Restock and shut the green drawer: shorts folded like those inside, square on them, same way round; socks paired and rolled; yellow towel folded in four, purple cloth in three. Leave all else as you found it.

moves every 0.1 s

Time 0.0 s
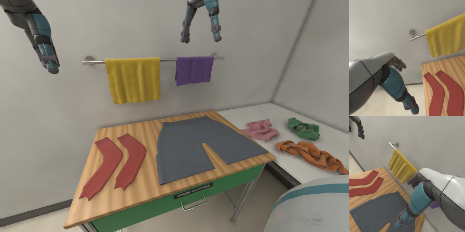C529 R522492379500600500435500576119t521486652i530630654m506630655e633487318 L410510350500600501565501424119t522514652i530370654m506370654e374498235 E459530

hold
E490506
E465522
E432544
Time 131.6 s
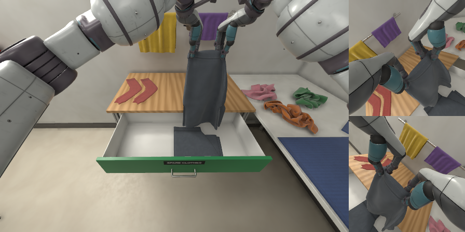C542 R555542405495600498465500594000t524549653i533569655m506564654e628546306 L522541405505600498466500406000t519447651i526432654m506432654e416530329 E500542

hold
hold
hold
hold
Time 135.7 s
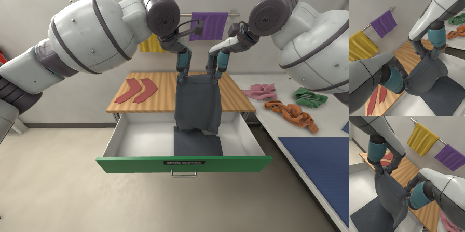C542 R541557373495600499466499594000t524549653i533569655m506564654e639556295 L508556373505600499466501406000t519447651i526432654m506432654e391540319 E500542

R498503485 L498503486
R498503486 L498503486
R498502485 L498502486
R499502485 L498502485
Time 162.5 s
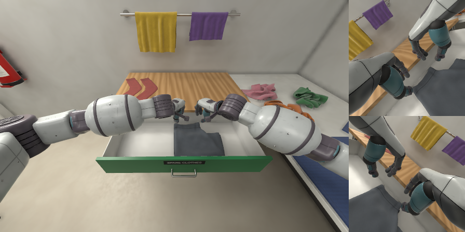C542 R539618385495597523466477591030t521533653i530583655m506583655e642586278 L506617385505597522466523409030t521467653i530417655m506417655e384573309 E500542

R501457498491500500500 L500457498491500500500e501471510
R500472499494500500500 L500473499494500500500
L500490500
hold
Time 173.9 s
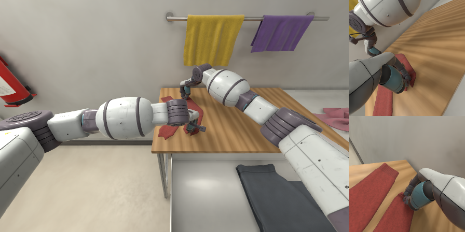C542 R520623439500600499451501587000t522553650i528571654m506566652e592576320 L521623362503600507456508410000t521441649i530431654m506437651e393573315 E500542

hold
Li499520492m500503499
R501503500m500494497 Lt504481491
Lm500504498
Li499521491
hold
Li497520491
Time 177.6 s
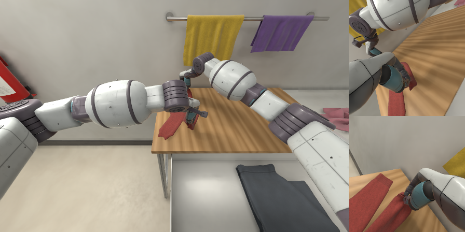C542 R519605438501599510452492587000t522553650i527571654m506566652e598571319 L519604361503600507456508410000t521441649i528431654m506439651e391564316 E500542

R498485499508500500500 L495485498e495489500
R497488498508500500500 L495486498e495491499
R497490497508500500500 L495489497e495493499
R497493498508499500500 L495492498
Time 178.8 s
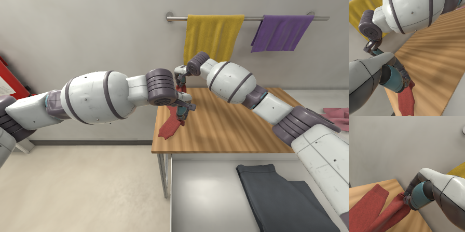C542 R510597437501596529452475584000t522553650i527571654m506566652e599573318 L508596358503600507456508410000t521441649i528431654m506439651e381559311 E500542

R486500500 L487500499
R487501500499500500500 L488501499e487497492
R488502500498500500500 L488502499e488498492
R488504501497500500500 L488504499e487501491
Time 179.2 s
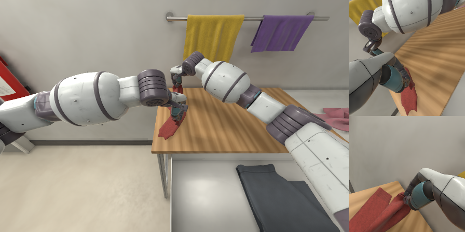C542 R504598437501596527452476584000t522553650i527571654m506566652e595573320 L503596357503600507456508410000t521441649i528431654m506439651e376558308 E500542

R489507501496500500500 L488507499e488502491
R489508501496500500500 L488509500e488502491
R489510501496500499500 L489510500
R489510502496500499500 L489511500
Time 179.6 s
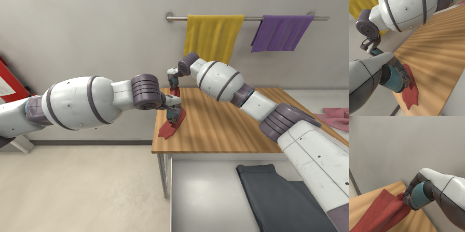C542 R499601437501598522452482586000t522553650i527571654m506566652e589572322 L498600357503600507456508410000t521441649i528431654m506439651e372559304 E500542

R489510502496500500500 L489512500500500499500
R489511501496500500500 L489513499
R491512501496500500500 L489512499
R491511501497500500500 L491511499
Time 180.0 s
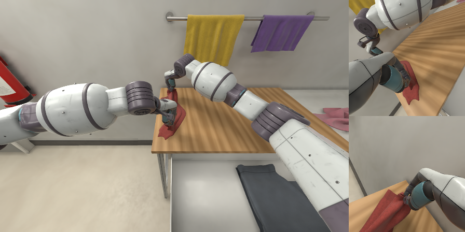C542 R495606438501599515451487586000t522553650i527571654m506566652e583573324 L493605357504600507456508410000t521441649i528431654m506439651e367562300 E500542

R492511501497500500500e490498503 L492511499
R493511501496500500500 L493511500
R493509501496500500500 L493510500
R493510501496500500500 L493510499
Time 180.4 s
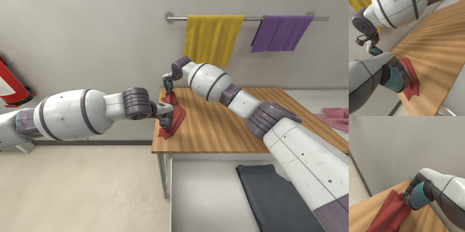C542 R492611438501600510451492587000t522553650i527571654m506566652e579573325 L490610357504600507456508410000t521441649i528431654m506439651e365564297 E500542

R493510501497500500500 L493510499
R494510501497500500500 L494510500
R495510501496500500500 L495510500
R495510501496500500500 L495510500e496500496
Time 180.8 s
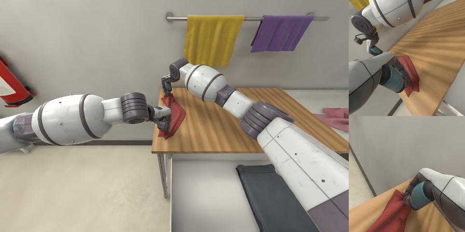C542 R489615438501600504451497587000t522553650i527571654m506566652e574573326 L487614357504600507456508410000t521441649i528431654m506439651e363566294 E500542

R495510501497500500500 L495511499
R496511501497500500500 L496511499
R497510501497500500500 L497510500
R498506500498500500500 L498506500
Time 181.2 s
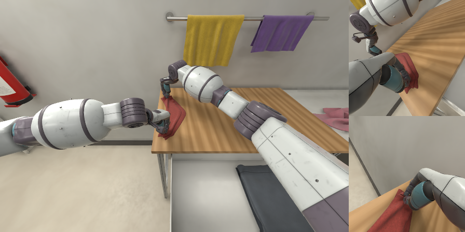C542 R487620438501600499451501587000t522553650i527571654m506566652e569573326 L486619356504600507456508410000t521441649i528431654m506439651e362567293 E500542

hold
hold
L500500500
hold
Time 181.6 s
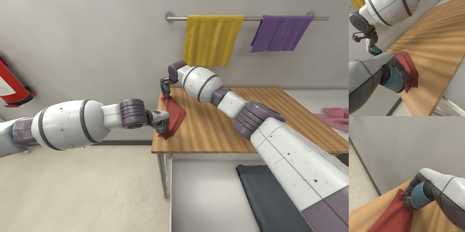C542 R487620438501600499451501587000t522553650i527571654m506566652e569574327 L485619356504600507456508410000t521441649i528431654m506439651e361567292 E500542

R499500502t503519492i502481493m500496498 L499500500t504485493i501518492m500501499
R498500504t501504498i502493497m500504500 L499500498t502501500i501506497m500492502
R497500505t500486502i502507500m500514502 L498500497t501520504i501490500m500482503
R498500504t499480502i500512500m500517502 L498500497t501526504i500486500m500485502
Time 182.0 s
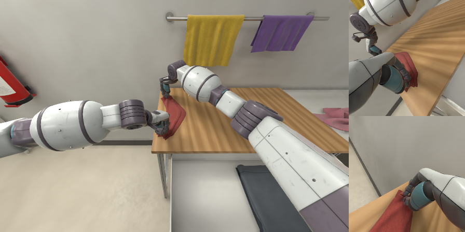C542 R486620440501600499451502587006t522548651i530573654m506574653e567573327 L485619356504600507456508410001t521449651i530428654m506427653e361567292 E500542

R497499503t499478503i500514501 L499499497t501524504i500487501m500489502
R498499503t499488502i500508501 L499499497m500492501
Rt500497500 L499499498
R500500502t500501500 L499500498
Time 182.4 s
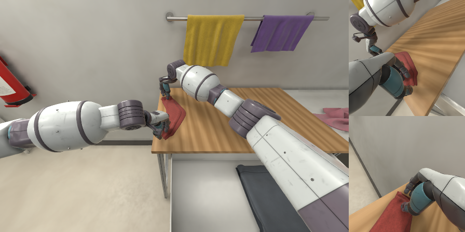C542 R486620441501600499451501587031t521532653i530584655m506584654e565572327 L484619355504600507456508410029t522467653i530417655m506417654e360567291 E500542

Ri500499500 L499499498
R499499501 L499499498
R500497500 L499498498t499503500i499497500m500498500
R501492499 L499495498m500497500
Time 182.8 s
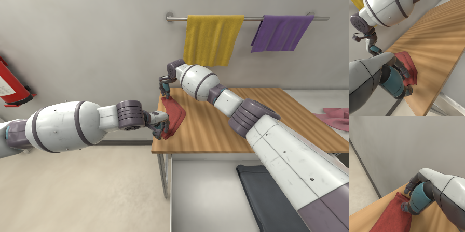C542 R486619441501600499451501587030t521533653i530583655m506584654e565572327 L484618354504600507456508410032t522468653i530416655m506416654e360567290 E500542

R502487498 L499491498
R502482496 L499488498i500499500
R502481495 L499488498t500501500
R502483495e508491502 L500490498
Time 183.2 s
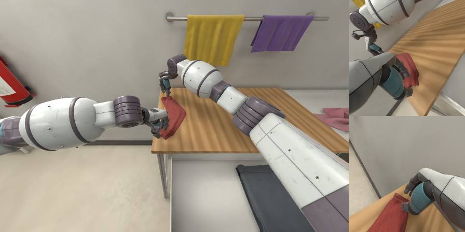C542 R486612440501600499451501587030t521533653i530583655m506584654e567570328 L483613353504600507456508410036t521470653i530414655m506414654e359565290 E500542

R502487495499500500500 L500494499
R504492495499501500500 L500497500
R506495494
R508496493 L500499500
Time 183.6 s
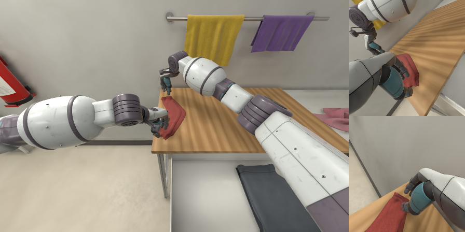C542 R488608437501600499452502588030t521533653i530583655m506584654e571568328 L484612353504600507456508410036t521470653i530414655m506414654e359564290 E500542

R509495492
R510496491500501500500
R511495491 L499499500
R513496490
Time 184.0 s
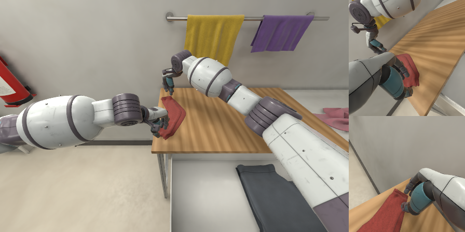C542 R493606433501600499453501588030t521533653i530583655m506584654e578569326 L483612353504600507456508410036t521470653i530414655m506414654e359564290 E500542

R516496490
R517496489500501500500
R519496488
R520497487 L500499499
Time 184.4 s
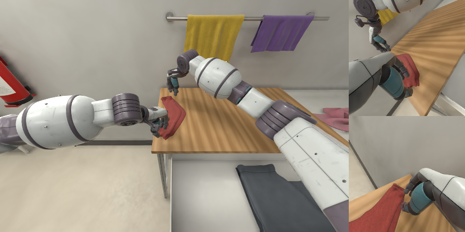C542 R499605429501600500454501589030t521533653i530583655m506584654e587571323 L483612353504600507456508410036t521470653i530414655m506414654e359564290 E500542

R521497487e524500492
R523497487499501500500e525499491
R525497486e526501489
R526498485e527501488
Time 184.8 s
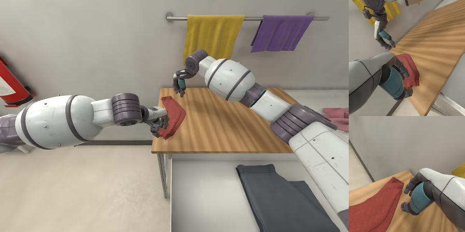C542 R510603422501600500455501589030t521533653i530583655m506584654e598571319 L483611352504600507456508410036t521470653i530414655m506414654e359564290 E500542

R528497485
R529497484 L500499500
R530498483500501501500
R532498483
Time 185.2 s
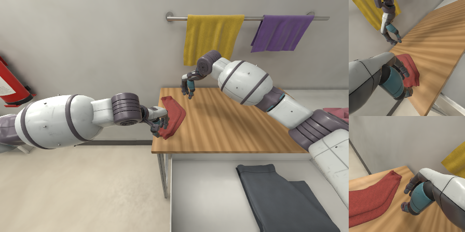C542 R523602415500600500455500590030t521533653i530583655m506584654e610572312 L483611352504600507456508410036t521470653i530414655m506414654e359564290 E500542

R534498482
R535499481
R536499481499501500500e531496478
R538498480
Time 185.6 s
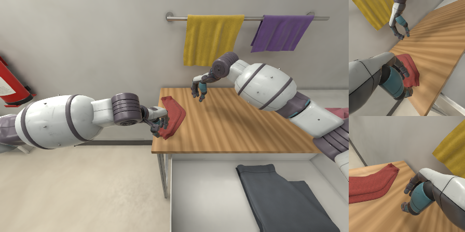C542 R538601407500600500456500590030t521533653i530583655m506584654e624572303 L483611352504600507456508410036t521470653i530414655m506414654e359564290 E500542

R539499479
R540500479 L500500499
R541498479499501500500
R543499477
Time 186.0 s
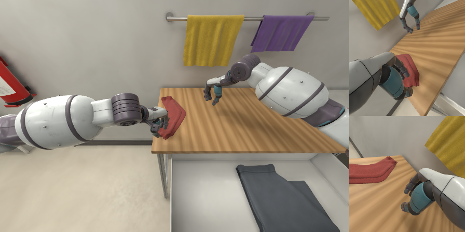C542 R553601399500600500457500590030t521533653i530583655m506584654e637571291 L483611352504600507456508410036t521470653i530414655m506414654e358564290 E500542

R544499476e532491466
R546499476e532488464
R547500476e530488461 Le500496502
R548500475500501501500e529488459
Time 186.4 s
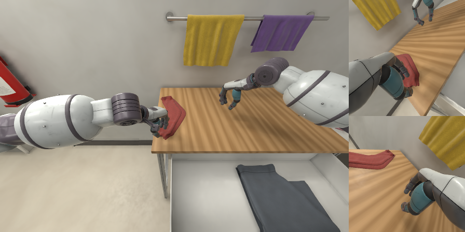C542 R575600387500600500457500590030t521533653i530583655m506584654e651567275 L483611352504600507456508410036t521470653i530414655m506414654e358563290 E500542

R538500480e522489467
R519500490
hold
R499501502499500499500
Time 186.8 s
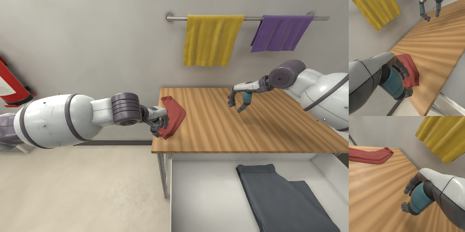C542 R582600383500600500458499591030t521533653i530583655m506584654e657564266 L483611352504600507456508410036t521470653i530414655m506414654e358562291 E500542

hold
R500500500
hold
hold
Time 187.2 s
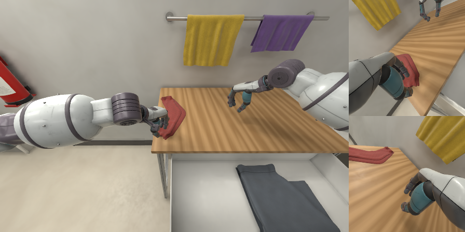C542 R582600383500600500458500591030t521533653i530583655m506584654e656564267 L483611352504600507456508410036t521470653i530414655m506414654e358562291 E500542

R500500500 L500500500
hold
hold
R487504494504496504500 L501502502t500502500i500498500m500499500
R474509490509491507500 L501505504501499500500m500498500
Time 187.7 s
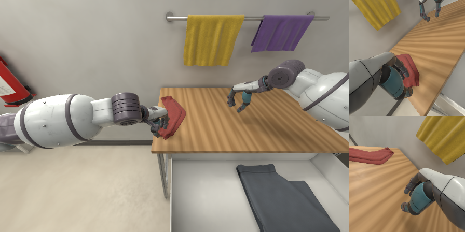C542 R580601382498600502456497590030t521533653i530583655m506584654e657564266 L483611352504600507456508410036t521471653i530414655m506413654e359563291 E500542

R469512487511489508500 L501507505501498500500
R469511488511489508500 L501506506501498500500
R469511488510489509500 L502506506501498499500
R468511488510489509500 L502506506501498499500
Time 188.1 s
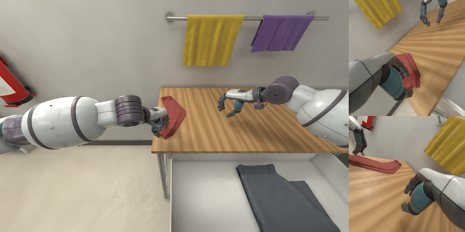C542 R567605378486598516444479580030t521533653i530583655m506584654e659569260 L484614355504600509459510409040t521472653i530412655m506412655e360565291 E500542

R468512489511490509500 L501506506501498500500
R469512489511490509500 L501506506502498500500
R469512489511489509500e500509493 L501507506502498499500
R471511490510490508500e498510496 L501506505
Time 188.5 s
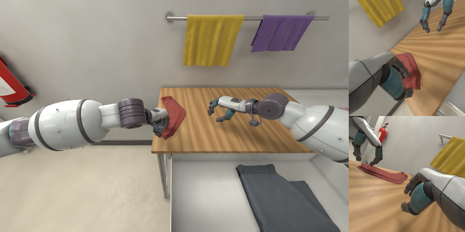C542 R553610374471591528436460565030t521533653i530583655m506584654e659573256 L484616358505599511462512408040t521472653i530412655m506412655e361567292 E500542

R482507494506494505500 L501503503501499500500
hold
L500500500
hold
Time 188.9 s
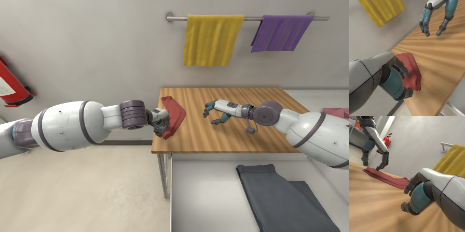C542 R548612373466589531435453560030t521533653i530583655m506584654e658576256 L485617358505599511463512408040t521472653i530412655m506412655e361568292 E500542

hold
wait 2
R499501500 L500501501
hold
hold
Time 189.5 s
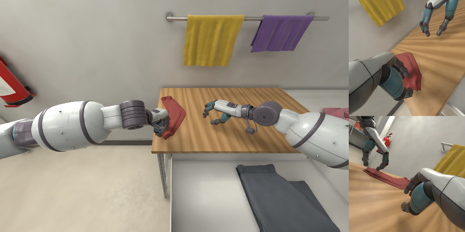C542 R548612373465589531435453560030t521533653i530583655m506584654e658576256 L485618359505599512463512408040t521472653i530412655m506412655e361568292 E500542

hold
L500504500
L500508500499500500500
L500509500
L500507500
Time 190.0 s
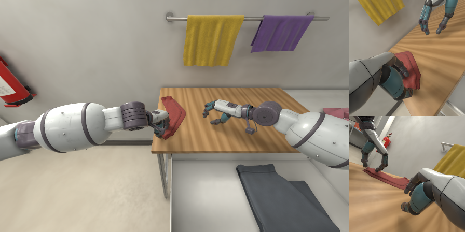C542 R548612373465589531435453560030t521533653i530583655m506584654e658576256 L485620359505599511463511408040t521472653i530412655m506412655e362569292 E500542

L500505500
L500504500
L500504500
hold
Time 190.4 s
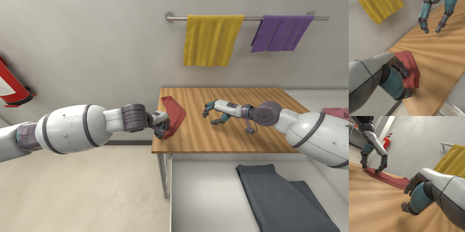C542 R548612373465588531435453560030t521533653i530583655m506584654e658576256 L485622359505599511463512408039t521472653i530412655m506412655e362570292 E500542

L500504500
Lt501501500
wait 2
Lt501501501
L500503501t501498501i500502500m500503500
L501503502t501497500i500504499m500502500
L501504503t501488498i500509498m500504499
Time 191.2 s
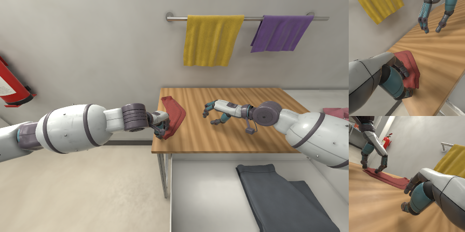C542 R548612373465588531435453560030t521533653i530583655m506584654e658576256 L485622359505599510462511408038t521472653i530413655m506413655e362570292 E500542

R500500501 L501504503t502478495i500515497m500507498
L501503503t502479495i500513497m500507498
L502502503t503475491i500517495m500510497
L501500503t502482494i500513496m500509498
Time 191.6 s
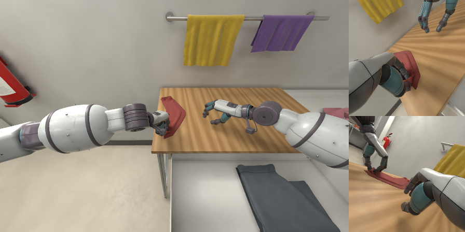C542 R548612373465589531435453560030t521533653i530583655m506584654e658576256 L485623360505599510463511408003t523449648i530429651m506422652e363571292 E500542

L501500502
L501500503t502486495i499512496m500505499e502496503
L501500503i499513496m500504500
L501500503t502485494i499515495m500505499
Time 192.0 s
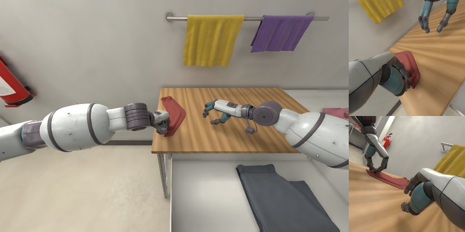C542 R548612373465589531435453560030t521533653i530583655m506584654e658576256 L486623361505599511463512408000t523447648i529429652m506429651e363570293 E500542

L501501503m500504500
L501500503t502482493i500517494m500505499
L501500503
hold
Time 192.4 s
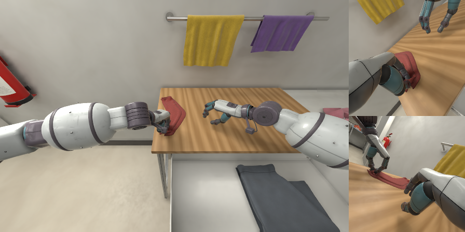C542 R548612373465589531435453560030t521533653i530583655m506584654e658576256 L486623363505599511463512408000t522448649i529430653m506433651e364570294 E500542

Lt502483493i500517494
Lt502481493m500503500
L500501501t503480492i499519493m500504499
Lt503478491i499519492m501505498
Lt503478490i499520492m501505498
L500501500t503477490
hold
Li499521491m500505498
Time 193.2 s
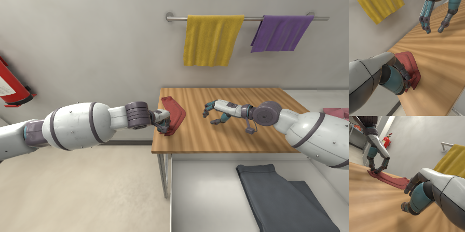C542 R548612373465589531435453560030t521533653i530583655m506584654e658576256 L486622363505599511463512408000t522448650i529430654m506434652e364570294 E500542

Lm500506498
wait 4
L500498501498500501500
L500495501496500502500
L501494502496500502500
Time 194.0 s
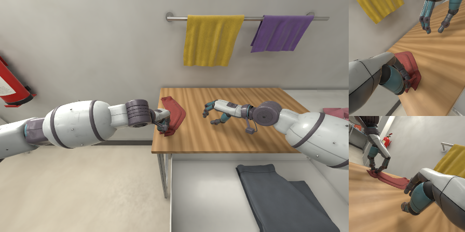C542 R548612373465589531435453560030t521533653i530583655m506584654e658576256 L486621363503600508462509408000t521448650i529430654m506434652e365569295 E500542

L502494502496500502500
L502493503494500502500
L501493504491500503500
L502494505490500504500t504476489
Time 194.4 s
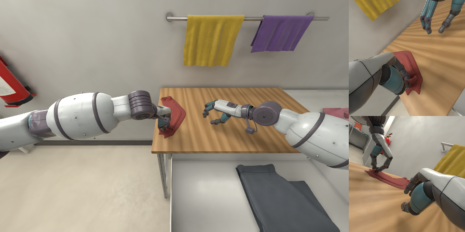C542 R548612373465589531435453560030t521533653i530583655m506584654e658576256 L487619364500600499462499407000t521448650i529430654m506434652e368566299 E500542

L502494507490500505500
L503494507490500504500
L503494507490500504500
L503495507490500504500
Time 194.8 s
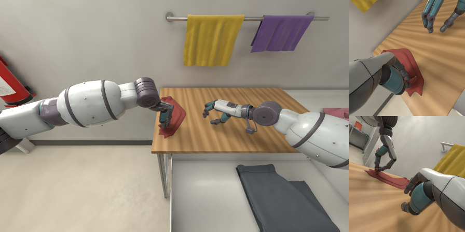C542 R548612373466589531435454560030t521533653i530583655m506584654e658576256 L487617366494599484463483409000t521448650i529431654m506434652e374562305 E500542

L503495507491500504500e515489514
hold
L501499501498500501500
hold
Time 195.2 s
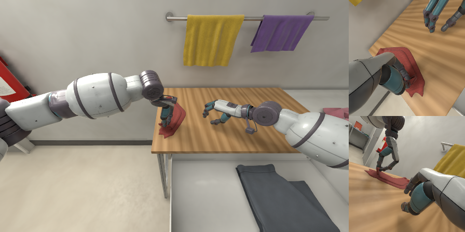C542 R547612373465589531435453560030t521533653i530583655m506584654e658576256 L488615367491597476464474411000t521448650i529431654m506435652e378560309 E500542

L500499501
hold
hold
L502500505495500502500
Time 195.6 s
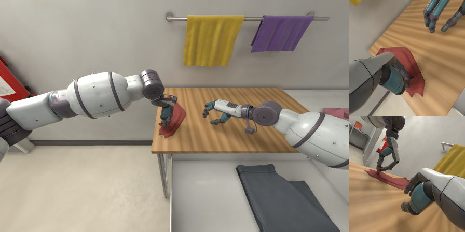C542 R548612373465589531435453560030t521533653i530583655m506584654e658576256 L488615367490597476464474411000t521448650i529431654m506435652e378559309 E500542

L504499510490500504500
L506499513488500505500
L505500512488500506500
L505500512488500505500
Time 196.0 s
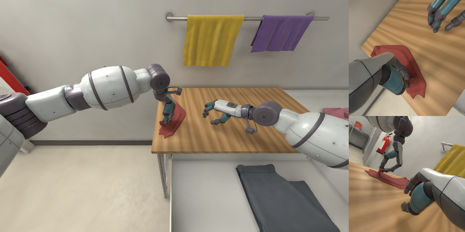C542 R547612373466589531435454560030t521533653i530583655m506584654e658576256 L490615371484590460466457416000t521448650i529431654m506435652e388558315 E500542

L505500512488500505500
L505502512488501505500
L505505512489501505500
L505506511490500505500
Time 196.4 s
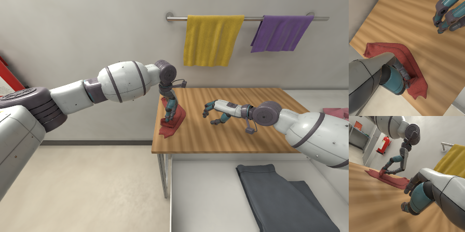C542 R548612373466589531435454560030t521533653i530583655m506584654e658576256 L491615375479582447469443424000t521448650i529431654m506435652e400557322 E500542

L504505509491500504500t504476490
L503503506494500503500t502485494i501514494m500501499
L501501504t501502500i501501499m500492501e508496504
L501499502t500514502i501492500m500487502
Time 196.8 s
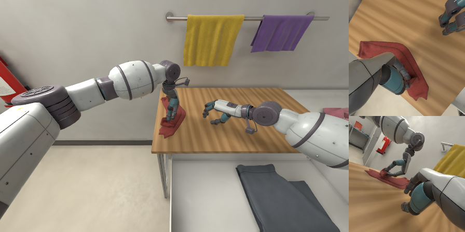C542 R547612373465589531435454560030t521533653i530583655m506584654e658576256 L493616378475574437472433432000t522448651i530430654m506433652e408557325 E500542

L500498502t499516503i500490501m500487503
L501498502t499516503i500490501m500492502
L501498502t500506501i500496500m500497500
L501498502t500501500
